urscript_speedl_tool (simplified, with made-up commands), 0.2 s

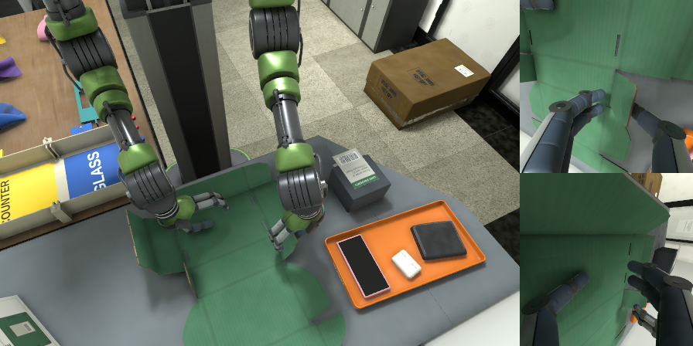R -120 782 383, 65 71 28, 58 -70 42, 54, tips 0 -33 144, 12 38 146, -12 38 146. L 55 766 305, -35 92 -17, 83 39 39, 24, tips 0 31 146, 12 -10 147, -12 -10 147. Base. Camera 821, 0 84 55, 100 0 0

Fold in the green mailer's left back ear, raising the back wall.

right: speedl(in_tool([0.000, 0.000, 0.000, 0.00, 0.00, 0.00]), a=5)
right: rq_move(68)
right: set_thumb([0.000, 0.000, 0.000])
right: set_index([0.000, 0.000, 0.000])
right: set_middle([0.000, 0.000, 0.000])
left: speedl(in_tool([0.003, 0.003, 0.008, -0.12, 0.02, 0.00]), a=5)
left: rq_move(216)
left: set_thumb([0.000, 0.000, 0.000])
left: set_index([0.000, 0.002, 0.000])
left: set_middle([0.000, 0.002, 0.000])
set_base([0.000, 0.000, 0.00])
